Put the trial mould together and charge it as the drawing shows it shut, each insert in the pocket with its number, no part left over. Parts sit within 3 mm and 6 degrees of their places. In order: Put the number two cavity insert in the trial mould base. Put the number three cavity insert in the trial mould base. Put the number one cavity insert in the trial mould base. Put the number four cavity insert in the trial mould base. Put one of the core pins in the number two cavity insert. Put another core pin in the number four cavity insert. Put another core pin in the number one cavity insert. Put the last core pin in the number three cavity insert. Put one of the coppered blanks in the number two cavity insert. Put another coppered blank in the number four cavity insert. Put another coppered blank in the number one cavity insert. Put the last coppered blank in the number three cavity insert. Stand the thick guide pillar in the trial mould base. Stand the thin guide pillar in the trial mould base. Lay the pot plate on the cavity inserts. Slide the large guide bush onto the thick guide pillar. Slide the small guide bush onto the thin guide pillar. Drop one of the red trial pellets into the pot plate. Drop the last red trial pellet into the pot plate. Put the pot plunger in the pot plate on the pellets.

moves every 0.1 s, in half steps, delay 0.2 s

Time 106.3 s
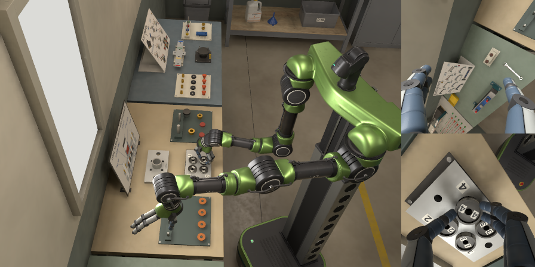C547 R521916587504600501579498438040t500471644i512528646m488529646e620865573 L471803417453587486581549532126t500575645i512426647m488426647e566758443

R502488501499538502500
R503490499502540501500
R503490499500538500500
R503492499500530500500
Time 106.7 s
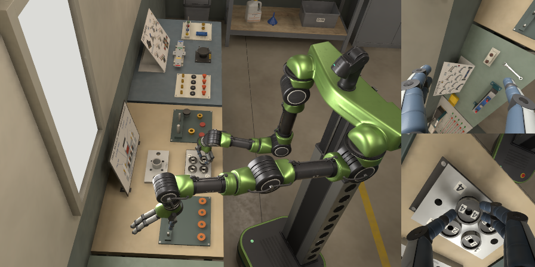C547 R521915588503600500567498426040t500471644i512528646m488529646e618865573 L471803417453587486581549532126t500575645i512426647m488426647e566758443

R502492501500522500500
hold
hold
hold
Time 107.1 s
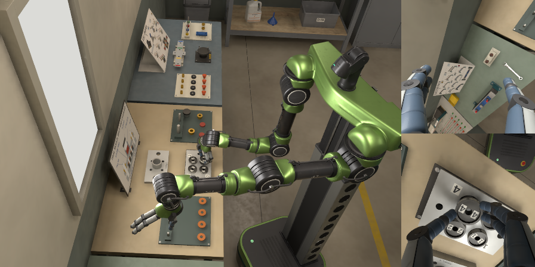C547 R521914588503600500553498415040t500471644i512528646m488529646e615865573 L471803417453587486581549532126t500575645i512426647m488426647e566758443

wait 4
R501498498504500497500
R501500498509500492500
R501500498513500489500
R501500498
